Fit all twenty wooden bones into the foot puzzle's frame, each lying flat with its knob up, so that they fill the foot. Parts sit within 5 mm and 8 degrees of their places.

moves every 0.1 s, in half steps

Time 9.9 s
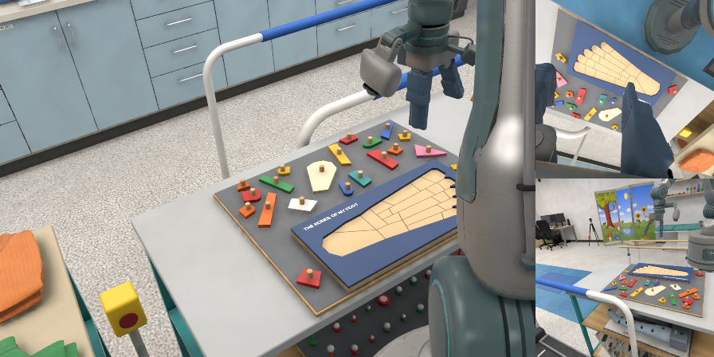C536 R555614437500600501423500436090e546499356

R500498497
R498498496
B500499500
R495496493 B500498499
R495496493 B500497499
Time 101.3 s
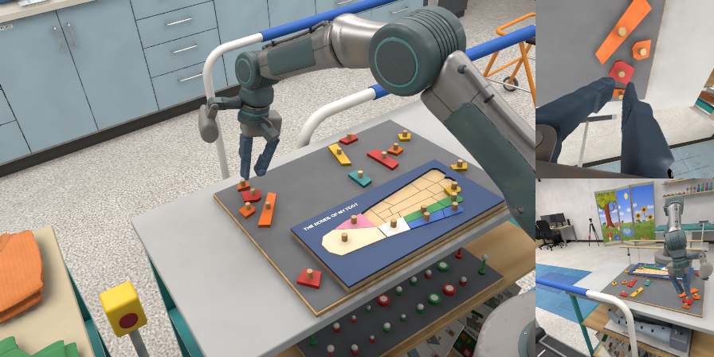C536 R469662477478597493407477471017e546571415

R498506500
R502500499
hold
hold
hold
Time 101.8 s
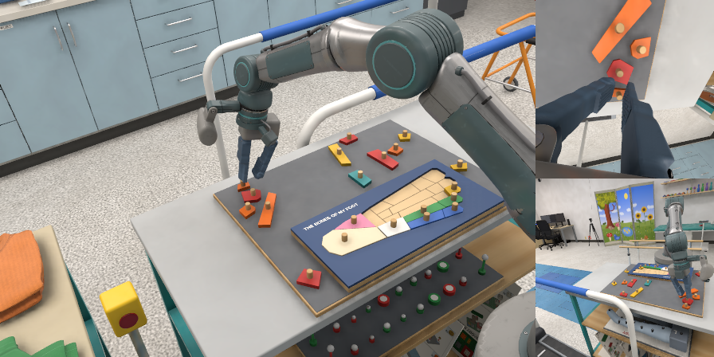C536 R468663477477597494407476471017e545572415

hold
R506496501
hold
hold
R502498499
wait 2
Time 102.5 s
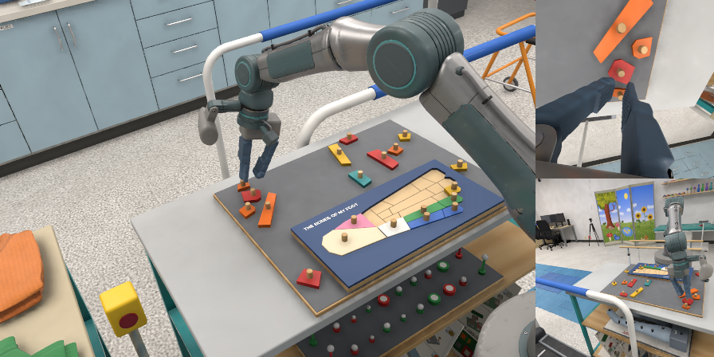C536 R469663477477597494407476471017e546571415

R505508489
R507518481
R507526481498498501500
R505526489
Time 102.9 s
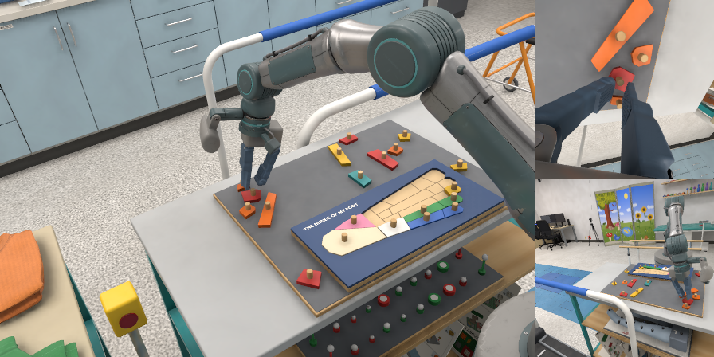C536 R469666475477597493407476471017e546571415

R505526495500500500500
R503520497
R502512499
R502506500500500500493
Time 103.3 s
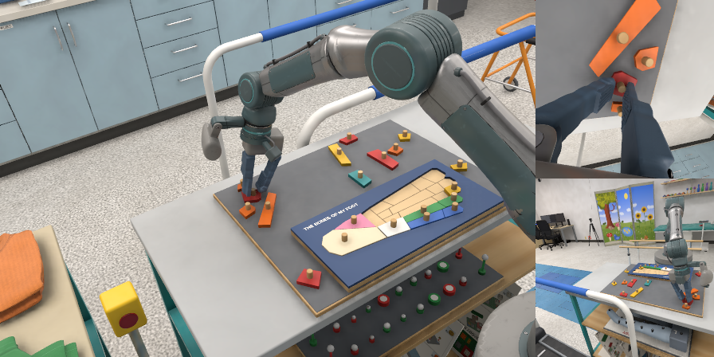C536 R469671474477597493407476471017e545572415

hold
R502500499
hold
R502498499500500502497
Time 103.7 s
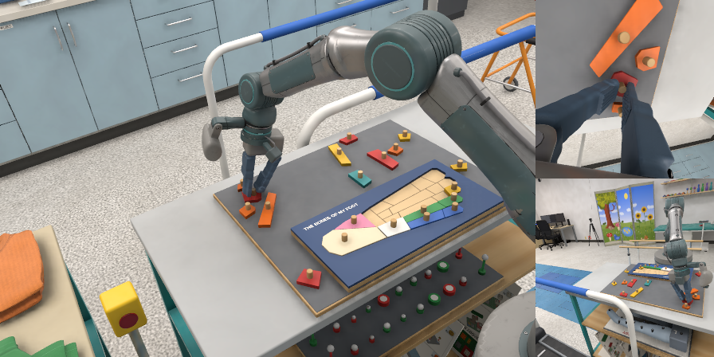C536 R470672474477597493407476471011e545572415

hold
R502496499500500500500
R502492499
R502484499
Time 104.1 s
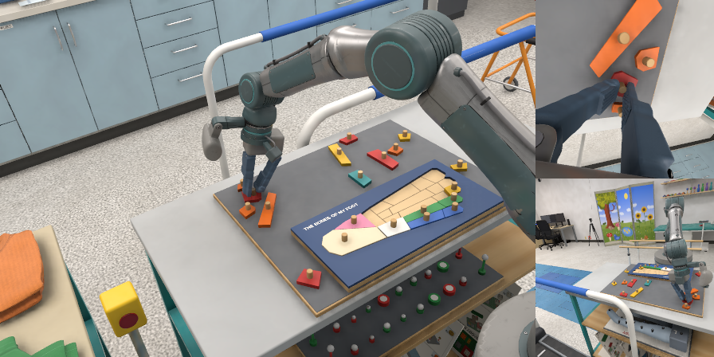C536 R470671474477597493407476471011e545572415

R502472500
R504460501
R516454500500498500500
R535452498500496500500
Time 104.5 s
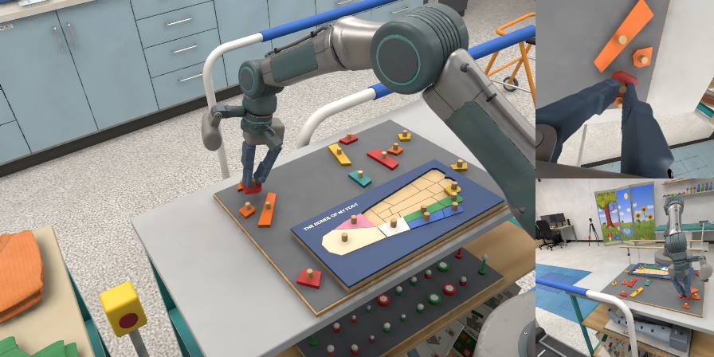C536 R470665474477597493408476470011e547569414

R564460499500492500500
R589470500500488500500
R614484500500486500500
R627492500500484500500
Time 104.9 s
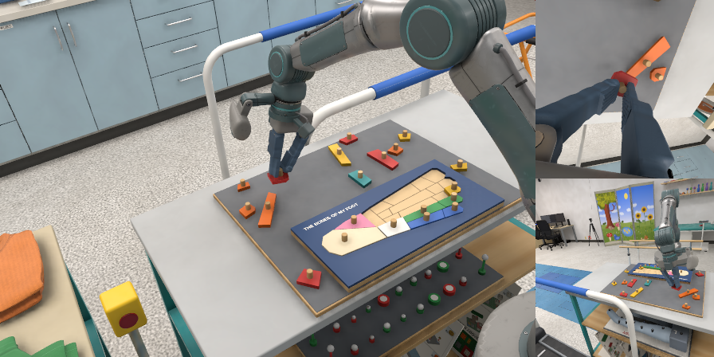C536 R486659474477597492410476463011e556560412

R635496499501482498500
R634498499499482497500
R634498499499482497500
R635498499499482497500
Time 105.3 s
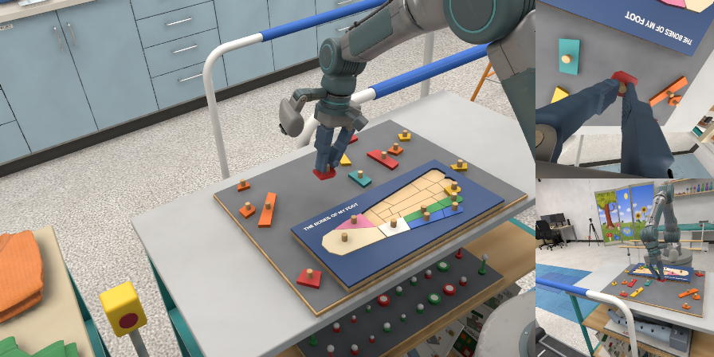C536 R516659475479597489416476451011e570552409

R635498499501482498500
R633498498501482498500
R632498499499482497500
R633498499499482497500
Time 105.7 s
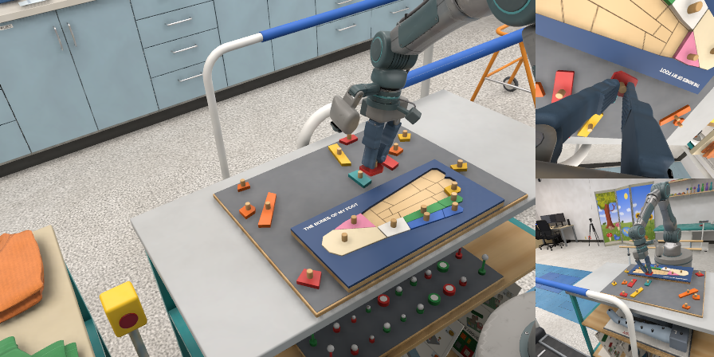C536 R543659475480597487423476441011e581547407

R632498500499482497500
R630498500499482497500
R616498499500484497500
R594500499500488497500
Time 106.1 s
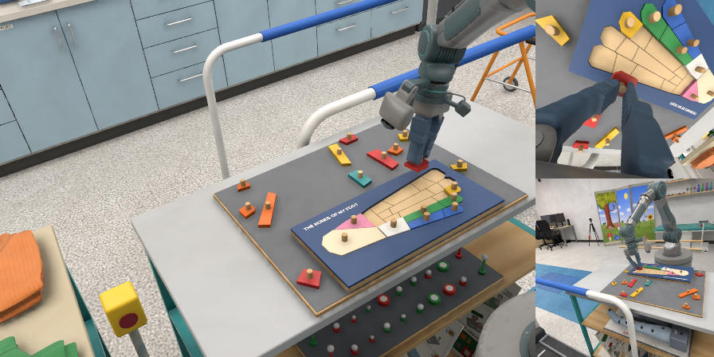C536 R567659475482597485430477433011e591545406

R565504499500492497500
R540510499500494497500
R517516499
R504518498
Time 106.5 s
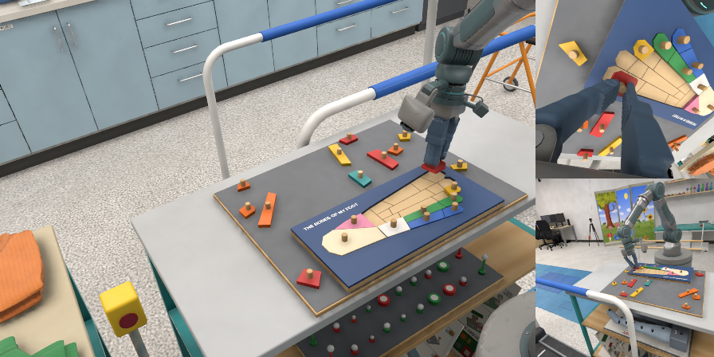C536 R575662475483597484432477430011e595545407

R500514497
R500508497501500499500
hold
hold
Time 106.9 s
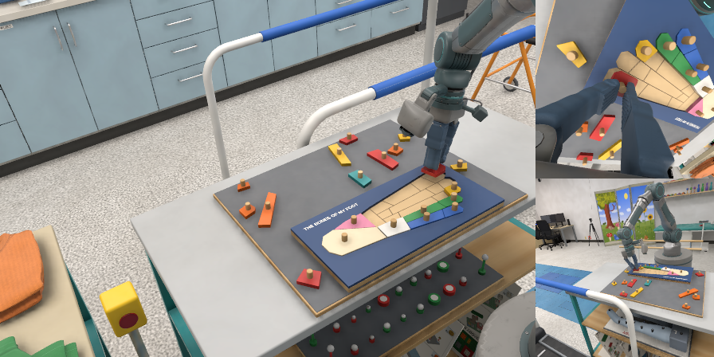C536 R575664475484597484432478430011e594546408

hold
hold
hold
R497498497
hold
R497498497
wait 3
R500496497
hold
hold
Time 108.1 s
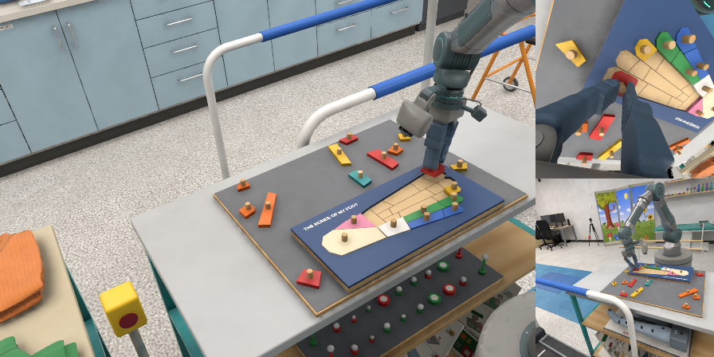C536 R574664475484598484432478430011e594546408

hold
R498504496501502501500
R498510496
R500514497
R498514499
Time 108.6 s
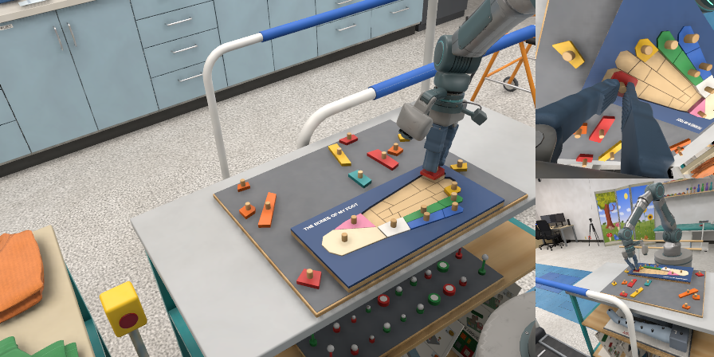C536 R574666475483597485431478431011e594546409

R498512499
R500510497
R500506500
R502502501
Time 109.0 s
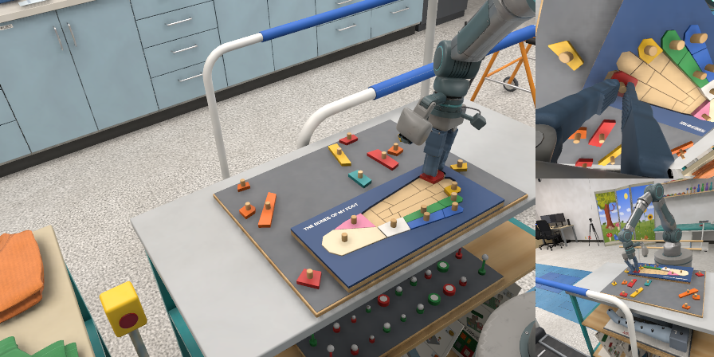C536 R574669475483597485431478431011e594547410

R505498504
R507498504
R507498504
R506498502
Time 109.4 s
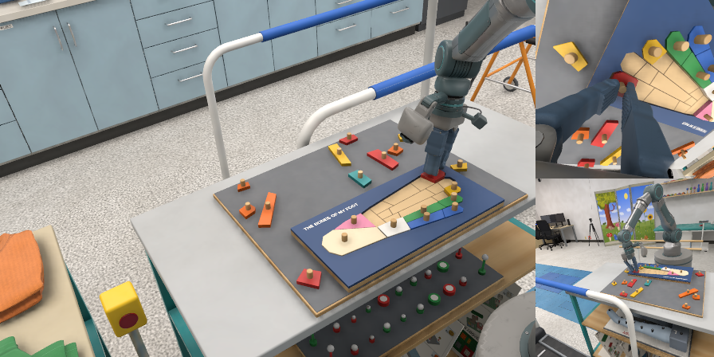C536 R575669476483597485431478431011e595548411

hold
hold
hold
R498498499500502500507
hold
